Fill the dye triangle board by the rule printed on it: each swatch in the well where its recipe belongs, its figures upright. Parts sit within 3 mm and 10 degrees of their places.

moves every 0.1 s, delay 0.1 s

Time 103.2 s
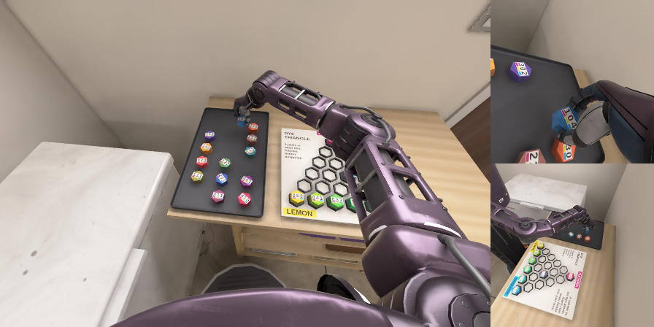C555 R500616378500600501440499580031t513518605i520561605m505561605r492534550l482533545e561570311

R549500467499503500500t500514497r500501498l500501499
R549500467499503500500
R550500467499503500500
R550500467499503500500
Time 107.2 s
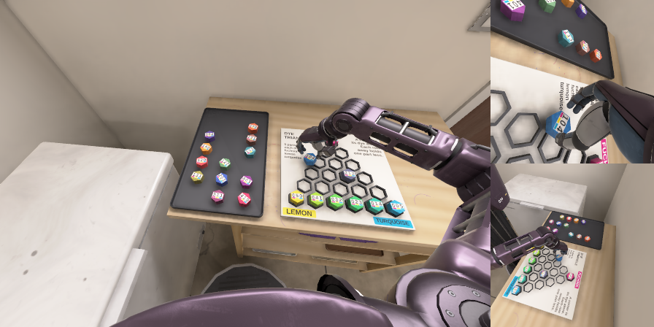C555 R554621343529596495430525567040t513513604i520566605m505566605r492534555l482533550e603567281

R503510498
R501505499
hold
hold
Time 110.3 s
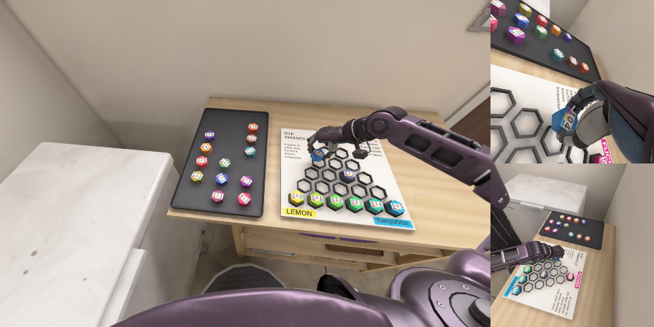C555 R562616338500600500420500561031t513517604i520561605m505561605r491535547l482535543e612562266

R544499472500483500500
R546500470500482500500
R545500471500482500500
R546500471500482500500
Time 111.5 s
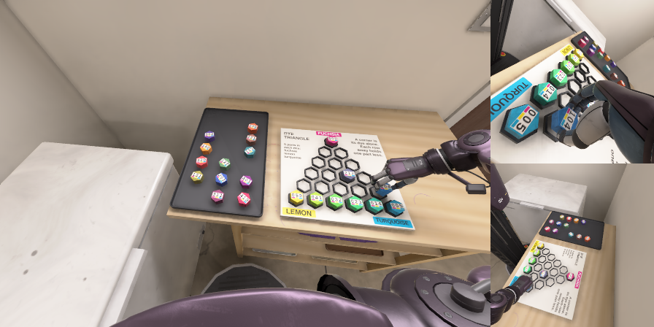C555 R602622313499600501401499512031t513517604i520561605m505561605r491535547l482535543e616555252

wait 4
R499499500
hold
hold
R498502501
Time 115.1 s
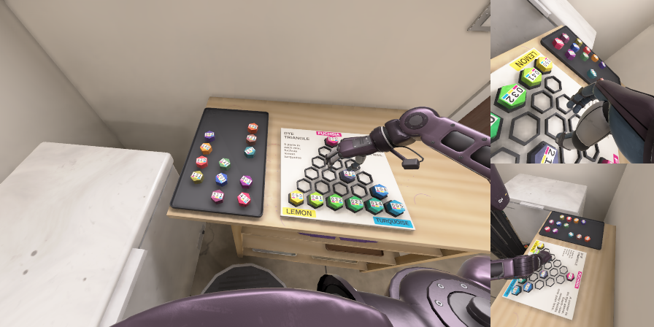C555 R565615328501600500403501523040t512513604i520566605m505566605r491534555l482533550e611561267

R443500523500506500500
R442500522500506500500
R442499522501506500500
R443499522501506500500e472508537
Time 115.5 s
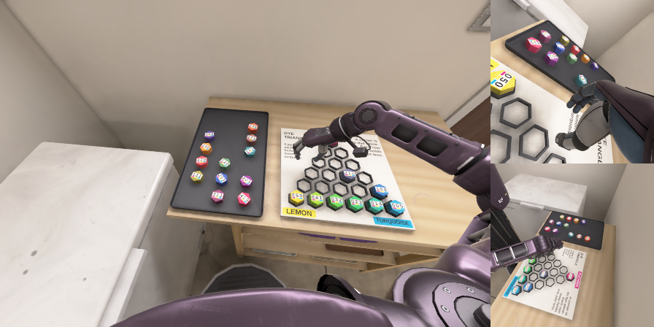C555 R543615337500600500405501531040t512513604i520566605m505566605r491534555l482533550e603567281

R443499522501506500500
R443500522500506501500
R444503522500505501500
R447506521501505500500
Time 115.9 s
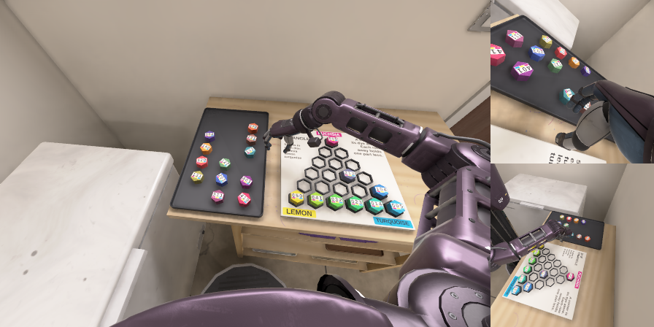C555 R520615346500600499408500538040t512513604i520566605m505566605r491534555l482533550e589570296

R457511516501504500500
R471515510501503500500
R486514505500502500500
R495508501
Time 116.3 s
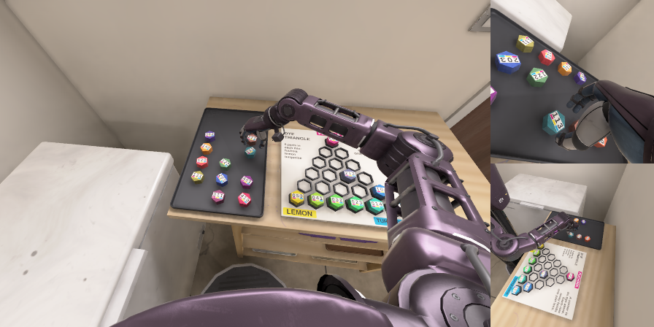C555 R506620352500600500409500543040t512513604i520566605m505566605r491534555l482533550e578574302

hold
R499500499501500500500
hold
hold
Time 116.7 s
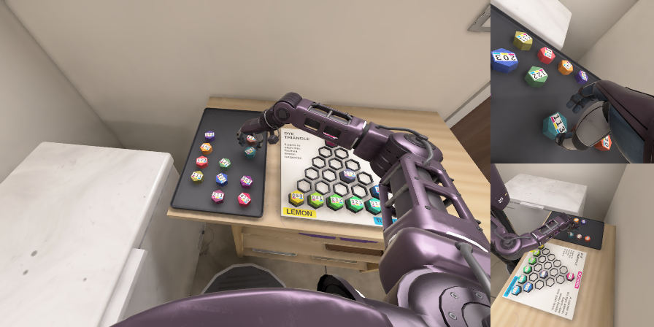C555 R505621353500600500410500543040t512513604i520566605m505566605r491534555l482533550e578574302

R500499499
hold
hold
R500499498
hold
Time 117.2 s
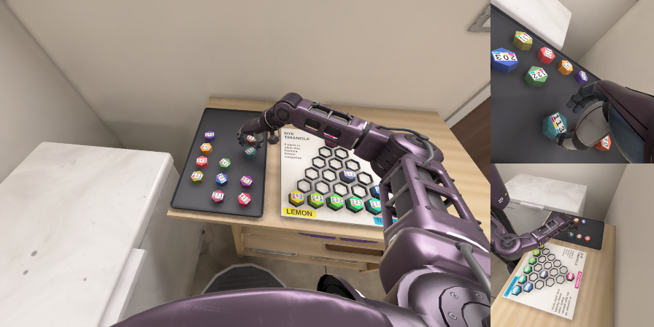C555 R505621353500600500410500543040t512513604i520566605m505566605r491534555l482533550e578574302

hold
hold
R499505499
R499511499
R499515499
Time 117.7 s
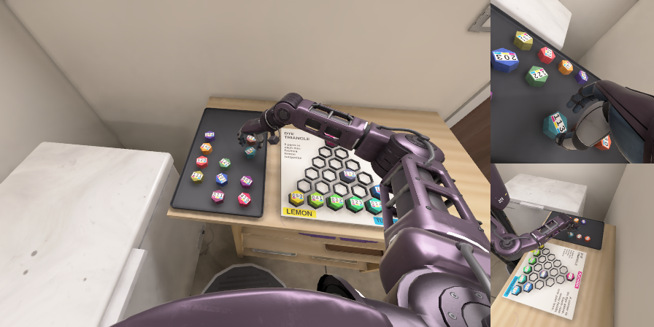C555 R505622352500600500410500543040t512513604i520566605m505566605r491534555l482533550e578575302

R499515500
R500513500
R499509499
R499505499
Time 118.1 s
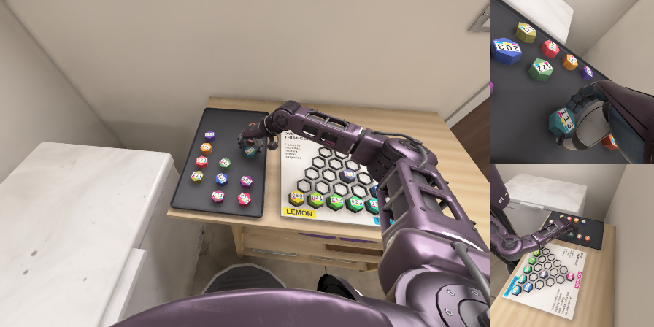C555 R505627353500600500410500543040t512513604i520566605m505566605r491534555l482533550e577577302

hold
hold
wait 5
Rt500511500i500488500m500489500
Rt500504500i500498500m500498500
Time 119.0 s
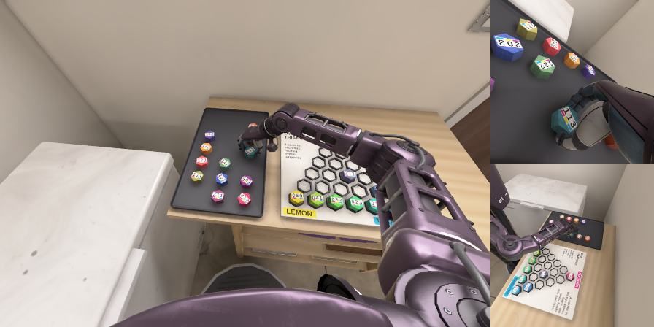C555 R505629353500600500410500543040t512513604i520566605m505566605r491534555l482533550e577578301

Rt500503500i500496500m500497500
Rt501504499i499498499
Rt501509499i499494499m500495499r500500499l501500499
Rt501514497i499492498m500493498r500500497l501500498
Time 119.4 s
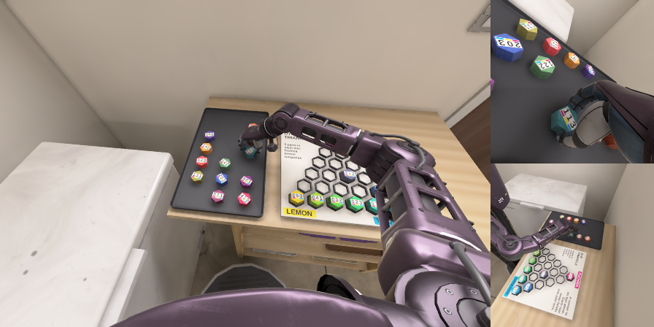C555 R505629353500600500410500543033t512516604i520562606m506562605r491534555l482533550e577578301

R498494499t501514497e501494502
R498485499t501514497i499492499m499493498l501500498
R505475496500501500500r500500498l501500498
R518469490500504500500r500500498
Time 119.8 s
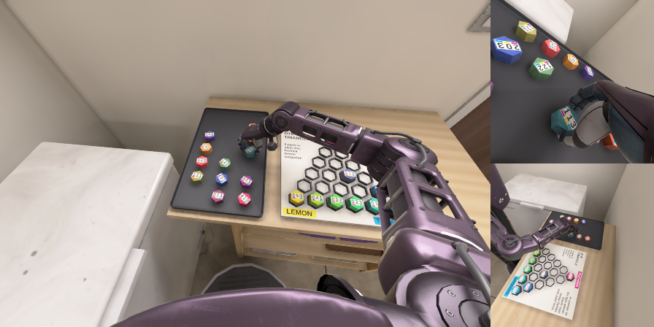C555 R505625353500600500410500543031t512517604i520561605m505561605r492534552l483533547e578575302

R533472484500508500500
R545482478500511500500r500500498l500500498
R552491475500513500500
R554497473499514500500
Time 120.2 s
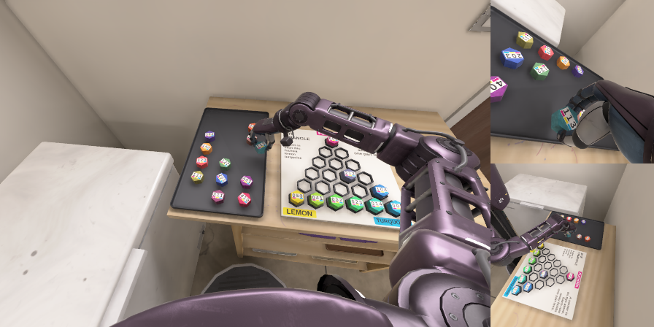C555 R519616346500600501415499553031t512517604i520561606m505561605r492533550l483533545e594570292

R555499473499514500500r500501498l500501499
R555500473499513499500
R555500473500513499500
R555500474500514500500
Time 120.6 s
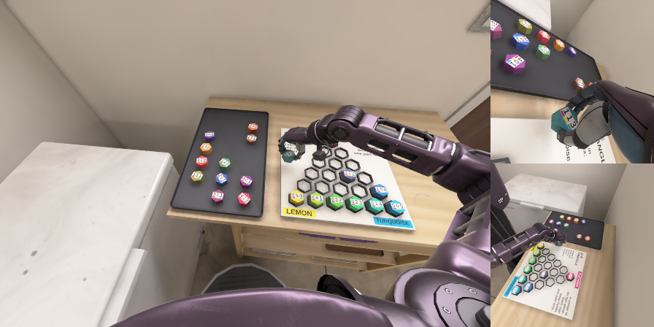C555 R541616336500600500427500568031t512517604i520561606m505561605r492534548l482534544e608565273

R555500474500514500500r500501499l500501499
R554500474499513500500
R554500474499513500500
R555500475499514500500
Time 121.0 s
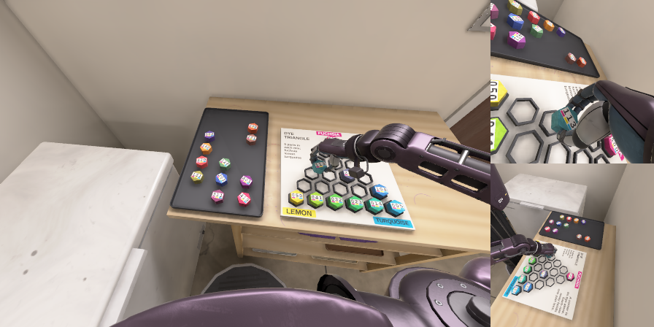C555 R563616326500600500441500581031t512517604i520561606m505561605r492535547l482535543e616555253

R554502475500513499500
R551505476500513499500e502478463
R540510481500510500500e500487474
R525515488500507500500
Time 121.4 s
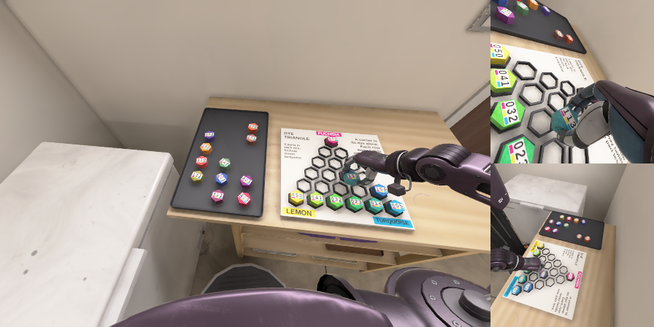C555 R584617317500600500456500590031t512517604i520561606m505561605r492535547l482535543e617546239

R512516494
R504509498499501499500t500514497r499501499
hold
hold
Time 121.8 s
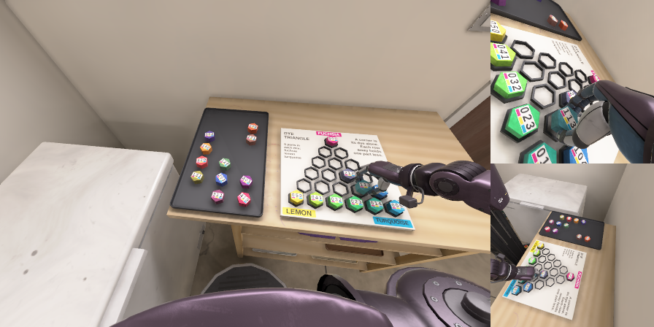C555 R589622314500600500460500592031t512517604i520561606m505561605r491536547l482535543e617546238

hold
hold
R498500501
R498500502
R498500502
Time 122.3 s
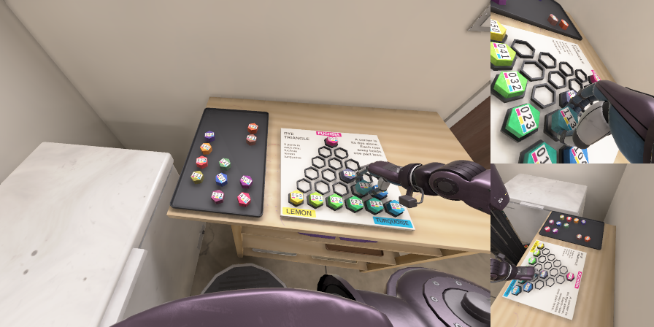C555 R589622314500600500460500592031t511517604i520560606m505561605r491536547l482535543e617546238

R498500501
hold
hold
hold
